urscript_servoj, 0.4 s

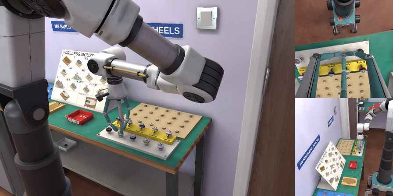R joints 46 34 -91 129 45 -94 39, 330 -31 48, 0 0 -100, 57 82 0, 18, tips 0 -16 200, 13 8 200, -13 7 200. Torso joints 486. Camera -267 -622 545, 73 55 -40, 58 -81 -5
servoj([0.8042, 0.5887, -1.5820, 2.2512, 0.7938, -1.6340, 0.6832])
rq_move(229)
set_thumb([0.000, -0.016, 0.200])
set_index([0.013, 0.008, 0.200])
set_middle([-0.013, 0.007, 0.200])
set_torso([0.486])

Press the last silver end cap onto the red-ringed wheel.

servoj([0.8207, 0.5647, -1.5670, 2.2665, 0.8211, -1.6684, 0.7049])
rq_move(226)
set_thumb([0.000, -0.017, 0.200])
set_index([0.014, 0.009, 0.200])
set_middle([-0.015, 0.008, 0.200])
